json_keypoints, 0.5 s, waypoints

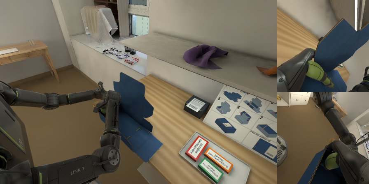R 439 103 889, 0 -2 -100, -18 98 -2, 5, tips 15 37 124, 20 58 125, 4 57 124, -13 56 121, -28 56 109. L 575 59 940, -15 -99 -7, -99 15 1, 96, tips 19 11 122, 21 -106 124, 4 -106 126, -13 -107 122, -28 -103 103. Base. Camera 230 -463 1518, 53 59 -61, 75 -66 1
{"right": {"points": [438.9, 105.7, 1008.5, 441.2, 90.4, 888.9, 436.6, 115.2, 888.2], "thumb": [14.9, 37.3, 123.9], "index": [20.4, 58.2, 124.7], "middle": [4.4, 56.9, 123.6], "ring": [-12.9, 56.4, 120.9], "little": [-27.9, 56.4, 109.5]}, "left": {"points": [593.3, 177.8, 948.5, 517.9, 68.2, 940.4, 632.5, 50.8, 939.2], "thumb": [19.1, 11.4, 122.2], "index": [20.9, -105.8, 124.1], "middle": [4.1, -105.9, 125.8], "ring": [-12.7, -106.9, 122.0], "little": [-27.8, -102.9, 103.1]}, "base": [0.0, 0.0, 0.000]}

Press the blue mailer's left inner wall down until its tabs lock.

{"right": {"points": [439.9, 111.9, 1011.9, 444.0, 86.1, 892.5, 435.5, 131.6, 891.3], "thumb": [14.6, 22.3, 124.1], "index": [20.4, 71.9, 124.8], "middle": [4.4, 69.3, 124.6], "ring": [-12.9, 69.4, 120.8], "little": [-27.9, 71.5, 109.5]}, "left": {"points": [587.6, 230.5, 974.4, 511.4, 121.4, 967.0, 626.0, 103.1, 967.4], "thumb": [11.0, 8.7, 123.1], "index": [20.9, -105.9, 124.0], "middle": [4.1, -106.1, 125.7], "ring": [-12.6, -106.8, 122.1], "little": [-28.1, -104.1, 102.1]}, "base": [0.3, 0.0, 0.000]}
